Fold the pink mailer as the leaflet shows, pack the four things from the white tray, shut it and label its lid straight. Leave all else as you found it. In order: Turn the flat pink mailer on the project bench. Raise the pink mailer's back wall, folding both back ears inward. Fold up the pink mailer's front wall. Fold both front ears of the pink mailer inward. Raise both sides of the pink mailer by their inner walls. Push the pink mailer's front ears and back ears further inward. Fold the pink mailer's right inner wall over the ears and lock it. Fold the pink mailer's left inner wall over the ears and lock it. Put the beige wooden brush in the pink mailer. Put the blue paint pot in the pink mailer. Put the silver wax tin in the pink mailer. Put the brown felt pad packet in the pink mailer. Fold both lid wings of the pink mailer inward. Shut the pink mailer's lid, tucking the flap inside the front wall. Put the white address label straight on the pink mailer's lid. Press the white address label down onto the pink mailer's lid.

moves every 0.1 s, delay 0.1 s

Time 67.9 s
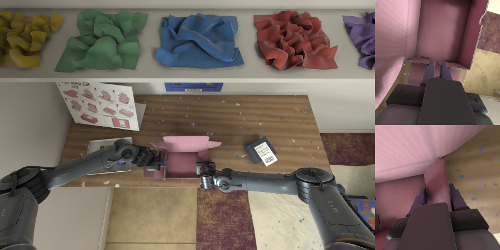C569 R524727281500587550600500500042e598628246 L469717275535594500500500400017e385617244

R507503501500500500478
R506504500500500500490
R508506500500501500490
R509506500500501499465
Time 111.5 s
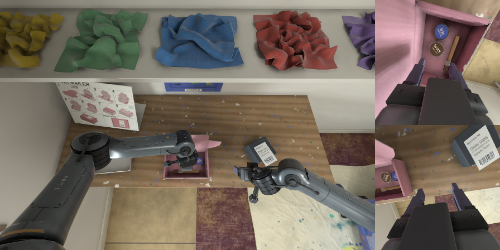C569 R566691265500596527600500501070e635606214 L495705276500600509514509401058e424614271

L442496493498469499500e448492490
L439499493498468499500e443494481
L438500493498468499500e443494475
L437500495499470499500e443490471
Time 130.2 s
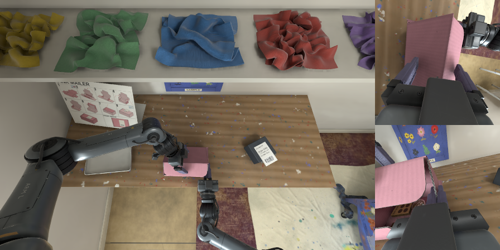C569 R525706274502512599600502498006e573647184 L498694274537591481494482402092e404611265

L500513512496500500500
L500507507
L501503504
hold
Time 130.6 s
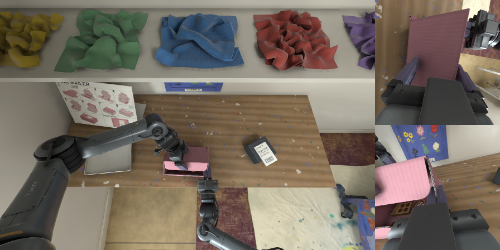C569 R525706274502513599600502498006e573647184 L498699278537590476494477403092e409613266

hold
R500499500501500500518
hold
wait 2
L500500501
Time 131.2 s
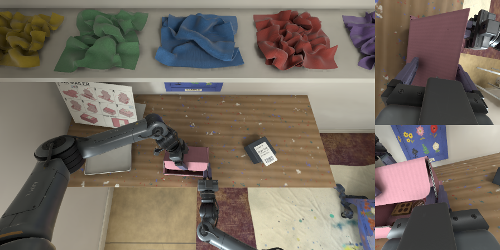C569 R525706274502512599600502497024e573647184 L498699278537590477494477403092e409613267

hold
R500499497500500500506
R502495481e503494481
R505490465e508490468
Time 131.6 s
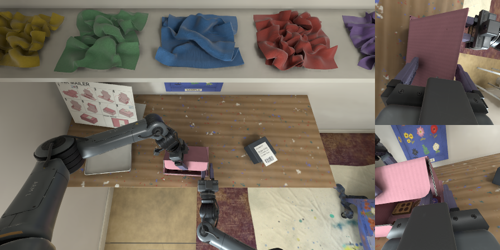C569 R525705271502512599600502498030e574647181 L498699278537590477494477403093e409613266

R506488456e509486463
R506489460e508486468 L500503500
R503493476 L500506498505499500500
R502497493 L500511496510500500500
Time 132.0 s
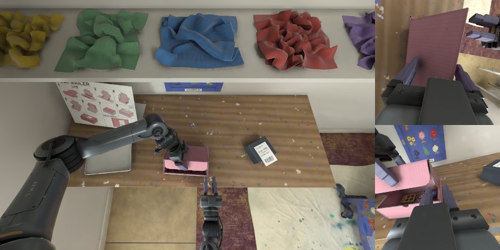C569 R527701255502513599600502498030e577642168 L498700278537591480494481402092e408613266

L500513495514500501500
L500513494515500503500e493505492
L500512493512500503500e497504495
L500511494509500503500
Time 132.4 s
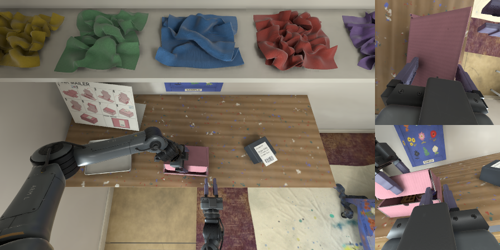C569 R528701255502512599600502498030e577641168 L498705276534594499494502400093e405615262

L500509495506500504500
L500508495503500504500
L500508495501500504500
L500507493499500504500
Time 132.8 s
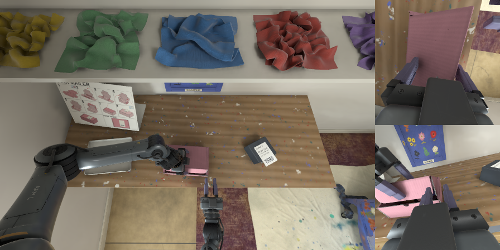C569 R528701255502512599600502497030e577642168 L498707275528596508494510401093e407617262

L500505489496500504500
L499503484493500504500
L498503482491500505500
L499505483489500505500
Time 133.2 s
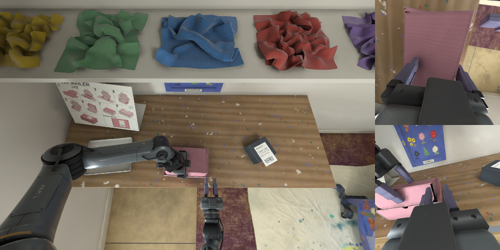C569 R528701255502512599600502497030e577642168 L498708270522597502494503400093e411618263

L499507486490500505500
L500508488493500504500
L500509491496500504500
L500510493498500504500
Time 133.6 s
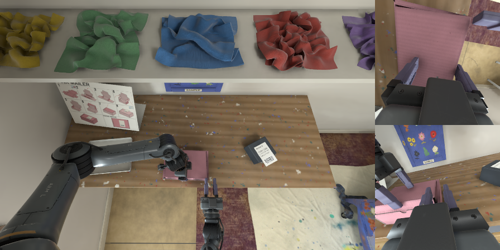C569 R528701255502512599600502497030e577642168 L498710266516599494494495400092e416619264

L500511496
L499512496
L499509497
hold
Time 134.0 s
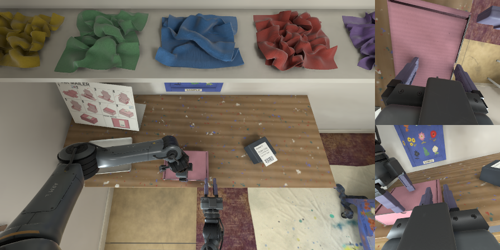C569 R528701255502512599600502497030e577642168 L498713266514599495494495400092e418621264

hold
R518499502502494493497 L500499497497500500460
R537497506505489485497 L499491497497500500460
R550495509507485480500 L501483499498500500460
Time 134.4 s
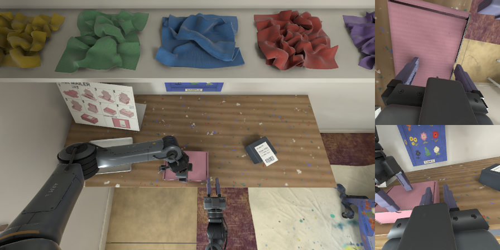C569 R536700256495509599599491506030e587640170 L498711265514599493494494400092e417620264

R550495509507484479500 L498479502
R553495509508483479500 L493480504500500500460
R553496508508483478500 L488482505500500499460
R553497509508483478500e545474525 L483487508501499497465
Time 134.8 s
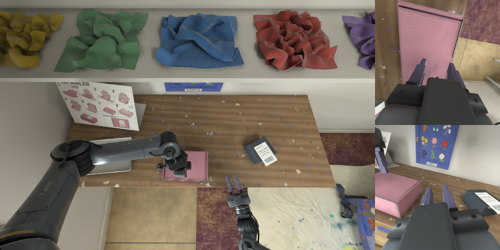C569 R559698260472503596586457527027e611630179 L495703266514599493494494400048e413616266

R552498508508483479500e538474525 L480491509501499496500
R553498508508484478500e532474523 L478493509501499496500
R553499507507484478500 L479493510502499497500
R553501507507483478500 L479494510502499497500
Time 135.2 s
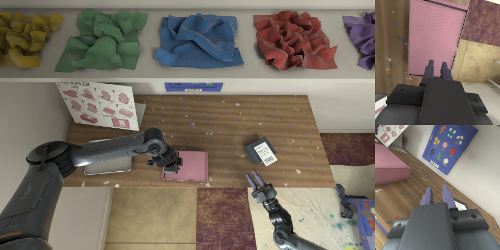C569 R582697263449506586558429539027e626619189 L485699270520598495496496400020e401613262

R554502507508483478500 L480494510501499497500e475488493
R553502507508484479500 L479494509501499497500
R554502507507484479500 L480494509501499497500
R554502507507483478500 L483495508501499497500
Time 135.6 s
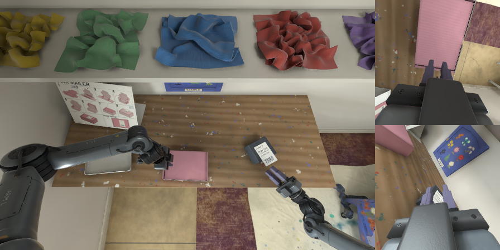C569 R606698266432516572521411540027e631613197 L476696275525597498497498400020e391608258

R553503507507484478500 L485496507501500498500
R545503505506487482500 L488496506501500498500
R534502504505490487500 L491497504
R518502502503494493500 L495499501
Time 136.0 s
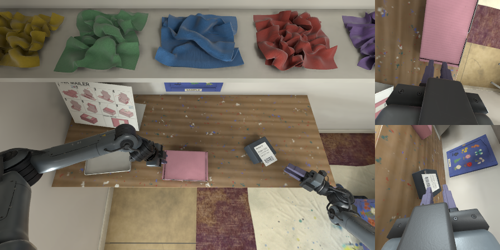C569 R626699269425530559488406532027e630615203 L471695277527596499497500400020e385605255

L498500501
hold
L500500500
R500500500
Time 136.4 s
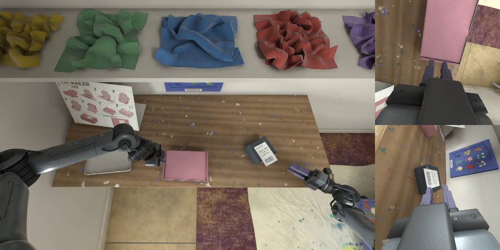C569 R627699269424531558485406531027e629616204 L471694277527596499498500400020e385605255

hold
R499501501
R492508504
R484516507
R480519508
R481518509e488514509
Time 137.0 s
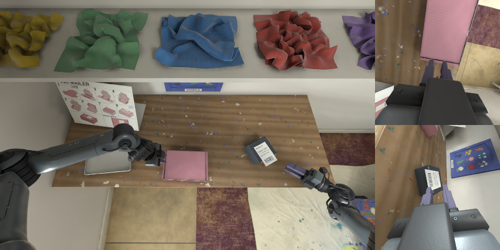C569 R623704271424531558485406531027e626620206 L471694277527596499497500400020e385605255

R482517510e488512510
R481515512e490509510
R482511512e493506509
R486507510500500499473e496503508
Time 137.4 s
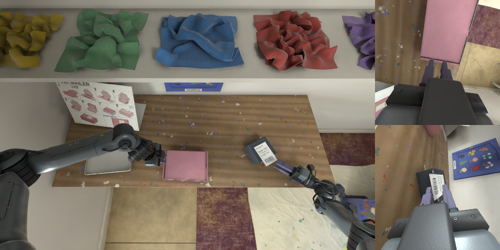C569 R615710275424531558485406531027e622624209 L471695277527596499497500400020e385605255

R490504509
R497501503
hold
hold
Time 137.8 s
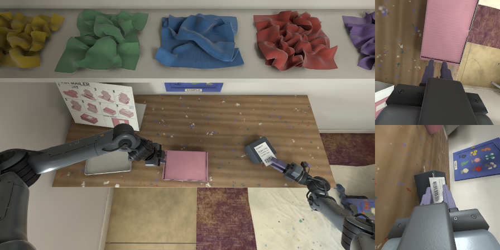C569 R611712278425531558485406531019e621625212 L471695277527596499497500400020e385605255

hold
hold
hold
R498489504497500499500e523474505
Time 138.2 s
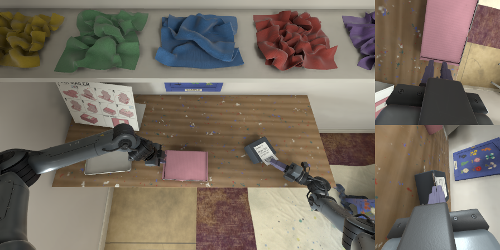C569 R611712278425531558485406531000e621625212 L471695277527596499497500400020e385605255

R497477507493500497500e542446511
R500466508491500495500e545431513
R496462506491500496500
R483467503493502497500
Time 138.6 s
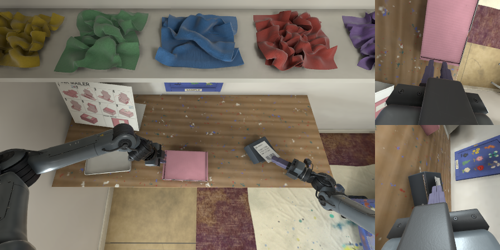C569 R610701281426540555480410540000e638598216 L471695277527596499497500400020e385605255

R469475500495504498500
R458486497497505499500
R454495495499505499500
R452500494500505500500
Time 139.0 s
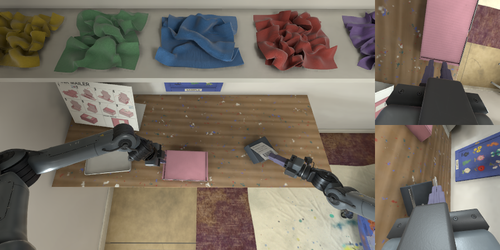C569 R598692281431546556481414546000e643587214 L471695277527596499497500400020e385605255

R453500495501506500500
R453500495500506500500
R452500494500506501500
R452500494500507501500e493518508
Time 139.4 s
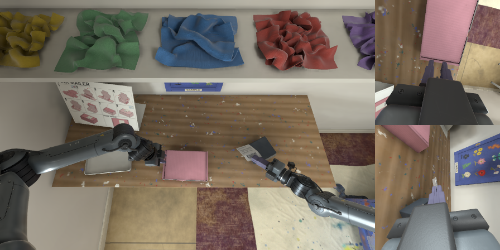C569 R575692278437546562485414548000e641592214 L471695277527596499497500400020e385605255

R452500494500507500500e491521510
R453500495500506500500
R453500494500506500500
R453500493500506500500
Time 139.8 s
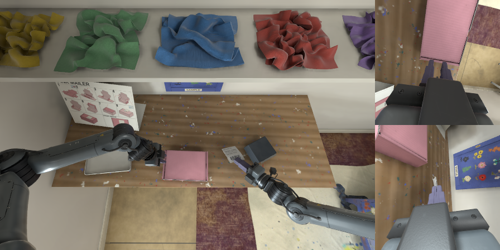C569 R556692276442546568490414549000e638599218 L471694277527596499498500400020e385605255

R453500494500506500500
R452500494500506500500
R453500494500507500500e470538505
R453500494501507500500e466538504
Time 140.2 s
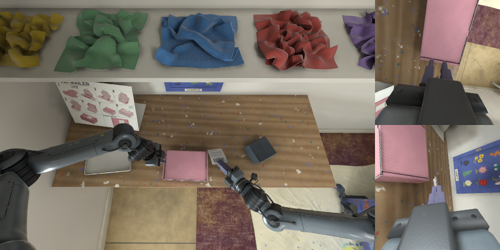C569 R535692273449546573494414550000e629614220 L471694277527596499497500400020e385605255

R453500494501506500500e462538501
R454500494500506500500
R458500495500506500500
R464500495500505500500
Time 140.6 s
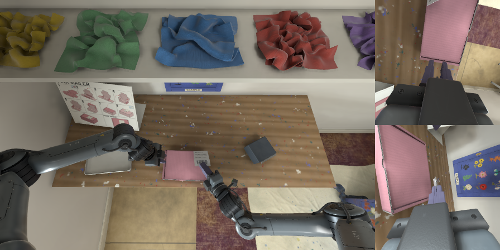C569 R514692271456545578499413550000e612631220 L471695277527596499497500400020e385605255

R472500496500504500500
R485500498
hold
R501500500
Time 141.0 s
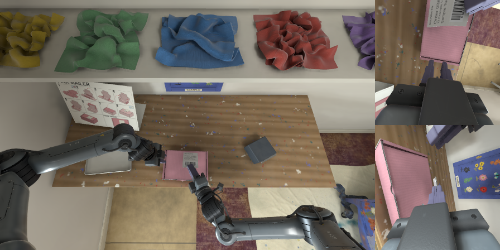C569 R502692269461545580502413550000e600639218 L470695277527596499497500400020e385605255

hold
hold
R500505499 L507502501500500501500
R500511498 L515505502500500503500
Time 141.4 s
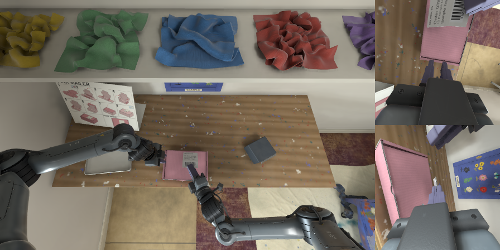C569 R502693269461545580502413550000e600639217 L471695277527596499498500400020e386606256

R501511498 L521507503501500505500
R501510498e496502502 L523507503501500506500
R500510497502500500500 L524508503500500506500
R500510495505500499500 L525508504500500507500
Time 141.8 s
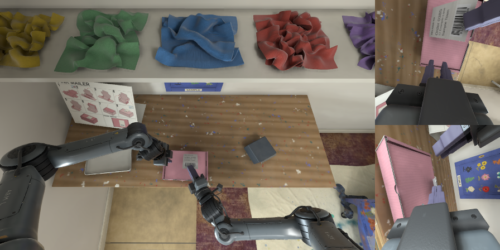C569 R502697268461545580502413549000e598640217 L480698279520598500498500400020e399610263

R500510492506500499500 L526508503500501507500
R500510493507500500500 L527508504500501507500
R500510495507500500500 L526508504500500506500
R499510495506500500500 L525508503501500506500
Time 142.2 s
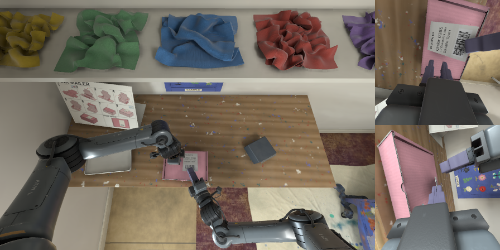C569 R502702265461537584502409541000e593643213 L492701280510600499497500400020e417613269

R500510495506500500500 L521507502501501506500
R500510495506500499500 L518505502500500505500e531498507
R500511496506500499500 L515504502500500503500e525496506
R499510497506500500500 L511505502500500502500e520495505
